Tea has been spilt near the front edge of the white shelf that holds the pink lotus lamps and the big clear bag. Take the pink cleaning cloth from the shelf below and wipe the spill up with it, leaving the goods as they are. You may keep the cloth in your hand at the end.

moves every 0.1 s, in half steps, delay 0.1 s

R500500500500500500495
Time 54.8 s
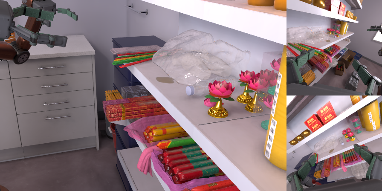C523 R449532449584524549542529414138e384597387 L413552602573530439434507425138e327607666

R503512507498500502500
R505532519495500503489
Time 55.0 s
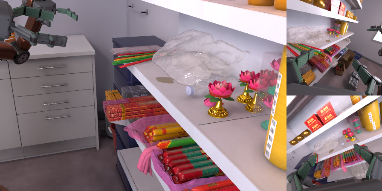C523 R449532449584524549542529414137e384597387 L413552602573530439434507425138e327607666

R511558534493500507500
R517580547493500509494
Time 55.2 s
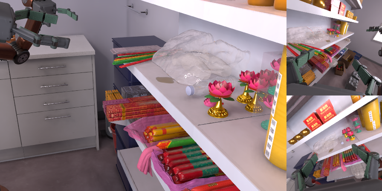C523 R450535451584525548541528413127e384598387 L413552602573530439434507425138e327607666

R521598558490500511500
R522608564488500510493
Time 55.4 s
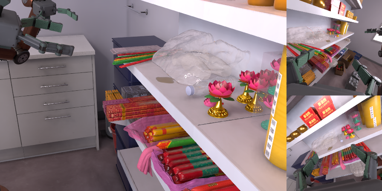C523 R452542455583529547541527413122e383600387 L413552602573530439434507425138e327607666

R524614567486500512500
R524616569488500512493
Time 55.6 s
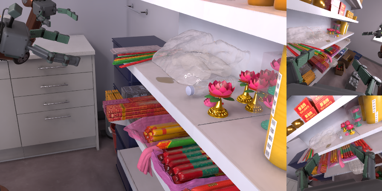C523 R454551460582533546540525412117e382603388 L413552602573530439434507425138e327607666

R524618567488500514500
R526618567488500512492
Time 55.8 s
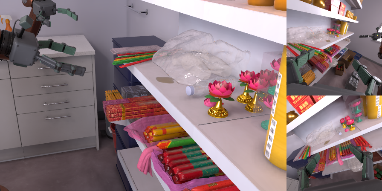C523 R456561466581537545539523411112e381605388 L413552602573530439434507425138e327607666

R526616567486500512500
R526616567488500512492e517514519
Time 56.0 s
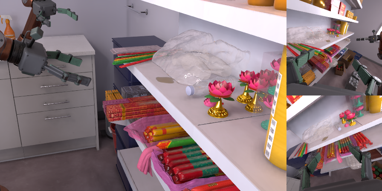C523 R458571472580542543538521410106e381606389 L413552602573530439434507425138e327607666

R528616567488500514500e527514522
R528618565488500514493e530518527
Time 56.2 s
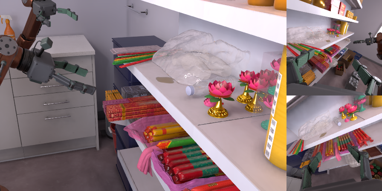C523 R460580477579546541537519409101e382607390 L413552602573530439434508425138e327607666

R530618564486500514500e535518532
R530616564486500512493
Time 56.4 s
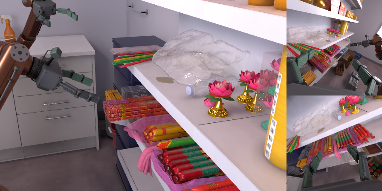C523 R462590483577551539536517408095e385609392 L413552602573530439434507425138e327607666

R532616564488500512500
R535616562488502512493
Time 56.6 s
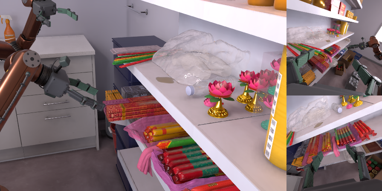C523 R465600488575555537535514408090e388611395 L413552602573530439434508425138e327607666

R537616561488502512500
R539616561486500512493
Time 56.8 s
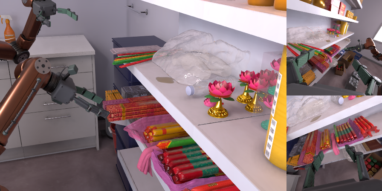C523 R468610494573559535534512407085e391613399 L413552602573530439435508425138e327607666

R541618559486500514500
R544618558488500514493
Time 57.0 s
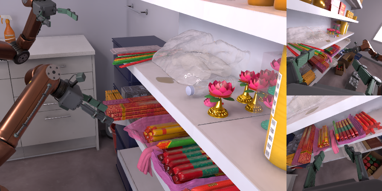C523 R471620499571562532534510406080e394617404 L413552602573530439435508425138e327607666

R548616554488502514500
R550616553488502512494
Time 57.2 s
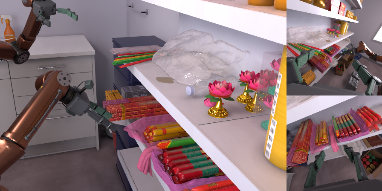C523 R475630504568567530533507406074e397620409 L413552602573530439435507425138e327607666

R555614549486500512500
R557614548486500512500
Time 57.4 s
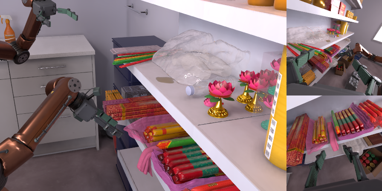C523 R479639508566570527533505406070e400623415 L413552602573530439435508425138e327607666

R560606542488500512500
R557596535490500511500
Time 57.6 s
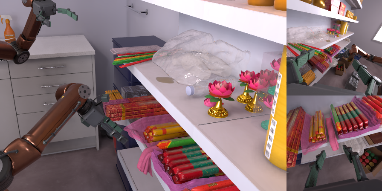C523 R483649512564573524533502406070e402625420 L413552602573530439435508425138e327607666

R551578524
R544562519
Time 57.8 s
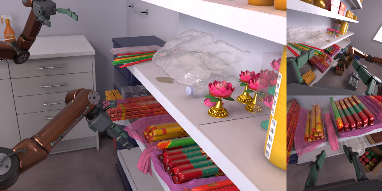C523 R488657515561576522533501406070e404627426 L413552602573530439435507425138e327607666

R531542509
R519522505
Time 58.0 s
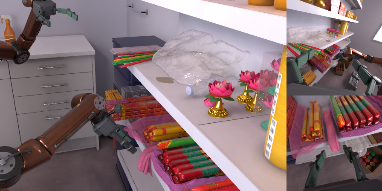C523 R491662517561577521533500406070e405628429 L413552602573530439434508425138e327607666

R508506501500502500500
hold
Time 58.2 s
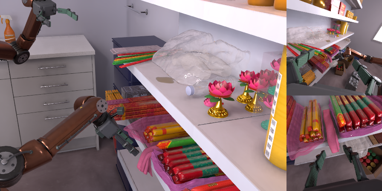C523 R493664517561577521533500406070e406629431 L413552602573530439434507425138e327607666

hold
hold
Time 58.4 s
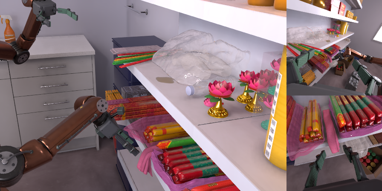C523 R493664517561577521532500405070e406629431 L413552602573530439434507425138e327607666

R512514504
R525530510
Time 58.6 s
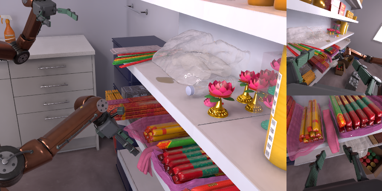C523 R493664517561577521532500405070e406629431 L413552602573530439434507425138e327607666

R540548516
R546558519
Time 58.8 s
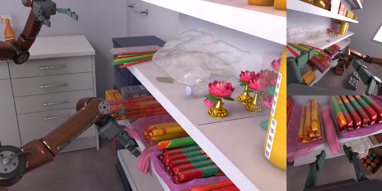C523 R495667519561577521532500405070e406629432 L413552602573530439434507425138e327607666

R544556515
R538548514
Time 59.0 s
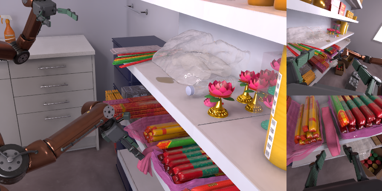C523 R499672520560577521532500405070e407630435 L413552602573530439434507425138e327607666

R533538509
R525532508500498500460
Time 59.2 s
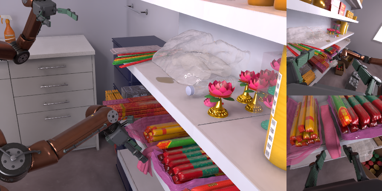C523 R503676521561577521532500405070e408630438 L413552602573530439434507425138e327607666

R515520504500500500460
R510510504500500498460
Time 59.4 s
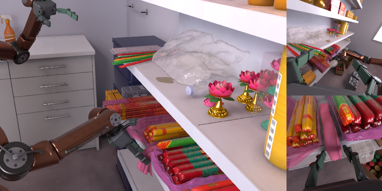C523 R505679522560577521532500405067e408631441 L413552602573530439434507425138e327607666

R504504503500500498460
R500502500500500498460
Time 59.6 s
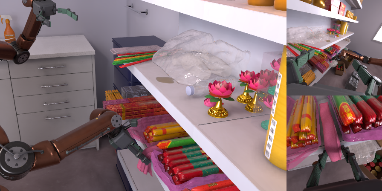C523 R506679522561577521532500405051e409631441 L413552602573530439434508425138e327607666

R500500500
R500498500500500500500
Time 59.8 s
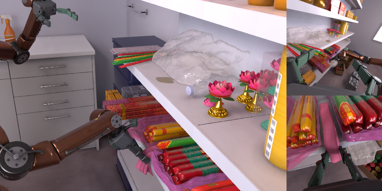C523 R506679522561577521532500405038e408631442 L413552602573530439434507425138e327607666

hold
R500498500
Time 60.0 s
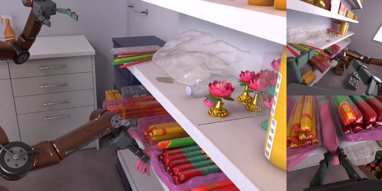C523 R506679522561576521532500405017e408631441 L413552602573530439434507425138e327607666

hold
hold
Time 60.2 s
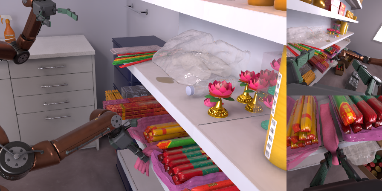C523 R506679522561577521532500405017e408631442 L413552602573530439434507425138e327607666

hold
hold
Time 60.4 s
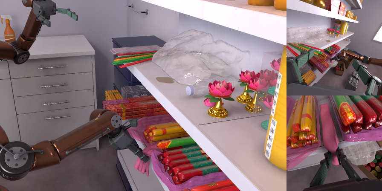C523 R506679522561577521532500405017e408631441 L413552602573530439434507425138e327607666

R488482496500500500492
R475464492500500500492
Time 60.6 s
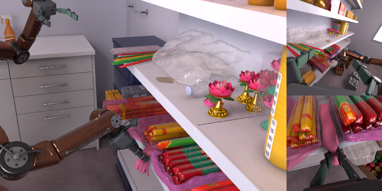C523 R506679522561577521532500405017e408631441 L413552602573530439434507425138e327607666

R458440485500500500492
R446424481500500502493e492492460
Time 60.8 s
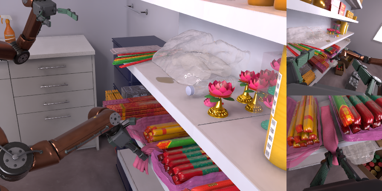C523 R503676522561576521533500405014e408631440 L413552602573530439434507425138e327607666

R440406480500500502493
R438390484500500502494
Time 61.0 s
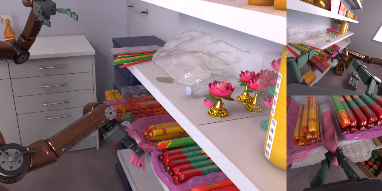C523 R499670520561577521533500405012e407630437 L413552602573530439434507425138e327607666

R445376489
R454368497
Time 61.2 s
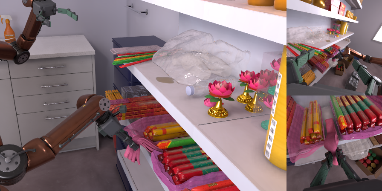C523 R494660519561577521532500405012e407629433 L413552602573530439434507425138e327607666

R468364507
R479362515
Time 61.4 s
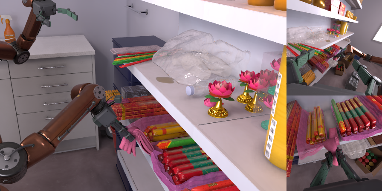C523 R491652518561576521532500405012e409625431 L413552602573530439434507425138e327607666

R487360520500500502500
R491360521e555436537
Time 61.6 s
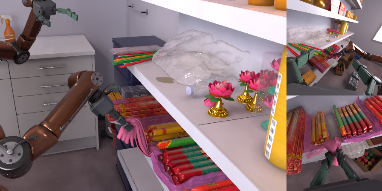C523 R488638520561577521532500405012e412621432 L413552602573530439434507425138e327607666

R493360521e555430539
R497360522500500502500e556408529
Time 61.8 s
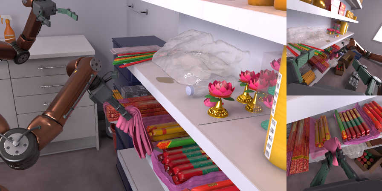C523 R488627521560577521532500405012e417615434 L413552602573530439434507425138e327607666

R501360518e555394525
R508360515e552376518
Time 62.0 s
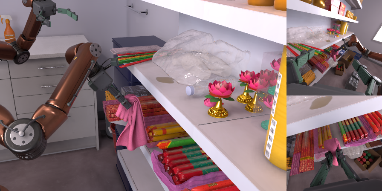C523 R487615523560577521532500405012e421609437 L413552602573530439434507425138e327607666

R514362512500500502500e543384521
R522362512e538394530
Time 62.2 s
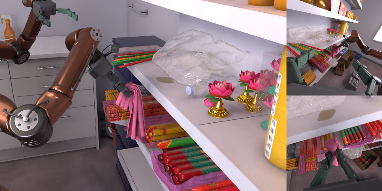C523 R488603524560578520532500405012e426599439 L413552602573530439434507425138e327607666

R538370514
R557384521
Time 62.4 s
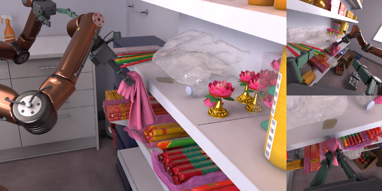C523 R490592525559578520532500405012e429590441 L413552602573530439434507425138e327607666

R586420530
R607456537
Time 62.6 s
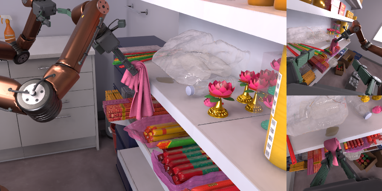C523 R495582527558579520533500405012e432582445 L413552602573530439434507425138e327607666

R616492537500500498500
R610516536
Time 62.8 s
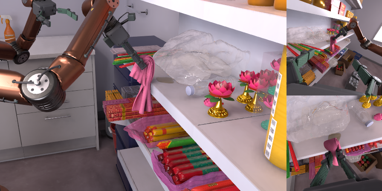C523 R504579531558579520532500405012e434577451 L413552602573530439435507425138e327607666

R589534528
R568544521
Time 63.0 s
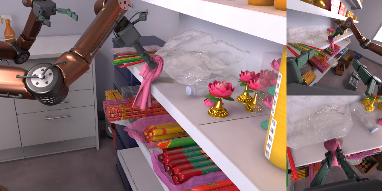C523 R513580534558579520533500405012e435574457 L413552602573530439435507425138e327607666

R546544513500500498500
R533538507
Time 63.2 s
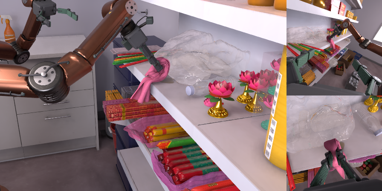C523 R518584535558579520533500405012e435574460 L413552602573530439434507425138e327607666

R519526505
hold
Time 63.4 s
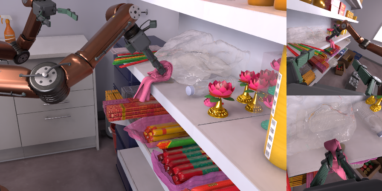C523 R521587536558579520533500405012e435575462 L413552602573530439434508425138e327607666

R504508501
hold
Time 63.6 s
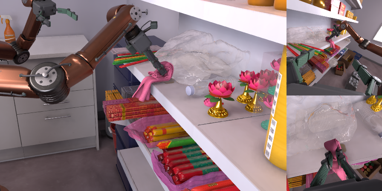C523 R522587536558579520533500405012e435576462 L413552602573530439434508425138e327607666

hold
hold
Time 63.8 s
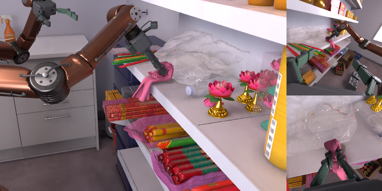C523 R522587536558579520533500405012e435576462 L413552602573530439434508425138e327607666

R504506503
R513508508
